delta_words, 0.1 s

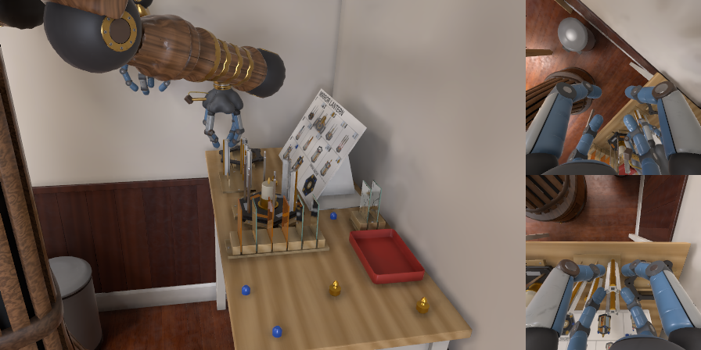R -118 556 1398, 0 100 0, 57 0 82, 48, tips 0 -34 179, 34 0 179, 0 34 179, -34 0 179. L -369 394 1458, 1 100 0, -4 0 100, 66, tips 0 43 179, 42 0 179, 0 -42 179, -42 0 179. Camera 694, 1 44 90, 100 -3 0

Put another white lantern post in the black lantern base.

R right 0 close 3t500502500i497500500m500497500r502500500 L right 0 open 1t500500500i500500500m500500500r500500500
